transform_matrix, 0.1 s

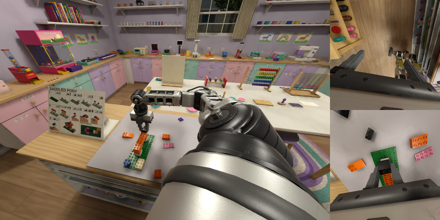R 426 -392 100, 0 0 -100, -94 -34 0, 30. L 351 395 377, 0 0 -100, 0 -100 0, 110. Base. Head -58 36. Camera 86 -74 560, 43 -69 -59, -85 -53 0
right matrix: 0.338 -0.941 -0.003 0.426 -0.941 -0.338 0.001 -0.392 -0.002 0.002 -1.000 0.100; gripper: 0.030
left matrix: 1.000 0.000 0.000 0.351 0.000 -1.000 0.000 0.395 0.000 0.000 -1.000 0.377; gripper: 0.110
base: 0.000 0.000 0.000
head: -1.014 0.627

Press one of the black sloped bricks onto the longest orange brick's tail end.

right matrix: 0.339 -0.941 0.000 0.426 -0.941 -0.339 0.001 -0.390 -0.001 -0.001 -1.000 0.096; gripper: 0.001
head: -1.012 0.627
